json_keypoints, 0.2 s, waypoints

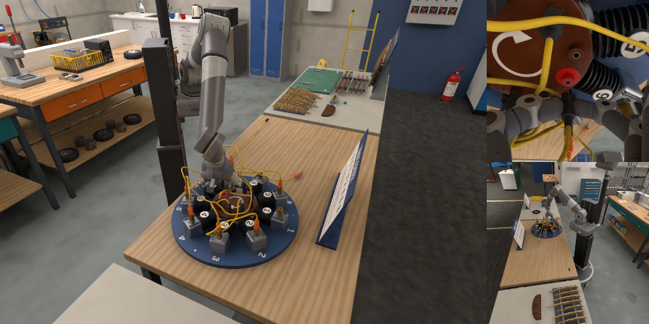R 127 -498 953, 15 38 -91, -90 43 3, 8, tips 0 -17 157, 30 103 174, 0 14 160, -30 95 176. Base. Camera 65 -1372 1644, 13 82 -56, 99 -16 0
{"arm": {"points": [109.5, -543.4, 1062.7, 139.7, -503.6, 952.7, 114.9, -491.6, 953.7], "thumb": [0.0, -16.6, 157.0], "index": [30.3, 102.8, 173.5], "middle": [0.0, 14.3, 160.4], "ring": [-30.3, 94.7, 176.1]}, "base": [0.0, 0.0, 0.000]}

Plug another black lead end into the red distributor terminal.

{"arm": {"points": [109.9, -542.2, 1056.7, 136.6, -501.2, 946.7, 118.6, -492.6, 947.4], "thumb": [0.0, 6.2, 141.0], "index": [30.3, 108.5, 169.9], "middle": [0.0, -23.8, 128.7], "ring": [-30.3, 95.6, 176.0]}}
